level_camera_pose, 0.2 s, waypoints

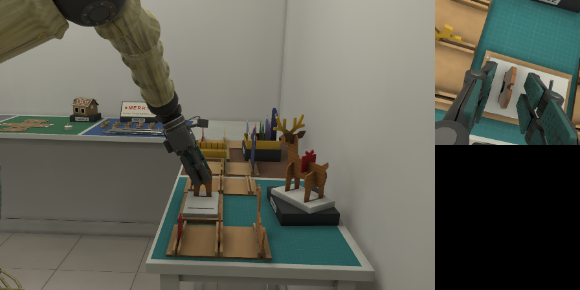R -37 347 994, 46 89 -2, -3 -1 -100, 38. Camera 428, 1 25 97, 100 -3 0
R491587499546589498497499400038

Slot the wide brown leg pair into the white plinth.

R491583499546589498497499400038
